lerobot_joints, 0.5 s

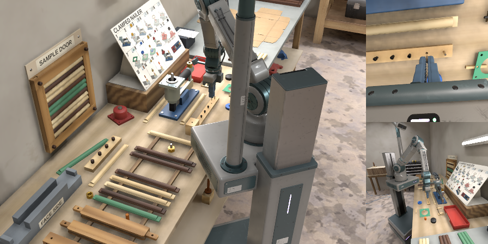R joints -23 43 -27 119 42 28 -83, 494 8 59, 0 0 -100, 74 -67 0, 3. Torso joints 532. Base. Camera -1114 654 1179, 77 -24 -59, -31 -95 -1
{"j1.pos": -23.4, "j2.pos": 42.6, "j3.pos": -27.1, "j4.pos": 119.1, "j5.pos": 41.7, "j6.pos": 27.7, "j7.pos": -83.1, "grip.pos": 3, "t1.pos": 532.2, "forward.pos": 0.0, "left.pos": 0.0, "turn_left.pos": 0.0}

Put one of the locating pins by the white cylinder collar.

{"j1.pos": -38.3, "j2.pos": 33.2, "j3.pos": -38.1, "j4.pos": 116.3, "j5.pos": 31.3, "j6.pos": 40.7, "j7.pos": -67.3, "grip.pos": 0, "t1.pos": 532.7, "forward.pos": 0.0, "left.pos": 0.0, "turn_left.pos": 0.0}
